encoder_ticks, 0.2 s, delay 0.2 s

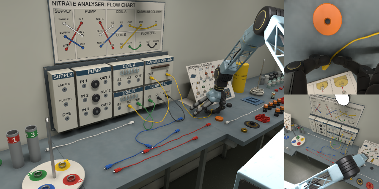R joints 50 63 11 77 -9 32 -94, 683 -568 4, 17 -6 -98, 57 82 5, 5, tips 0 -16 157, 30 125 157, 0 13 160, -30 125 157. Torso joints 522. Base. Camera 13 701 652, 67 -65 -37, -68 -73 3
2618,2762,2169,2920,1942,2413,981,5,0,-16,157,30,125,157,0,13,160,-30,125,157,522,0,0,2048

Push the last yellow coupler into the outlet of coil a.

2619,2761,2170,2921,1943,2414,980,0,0,-17,157,30,124,157,0,5,160,-30,124,157,522,0,0,2048
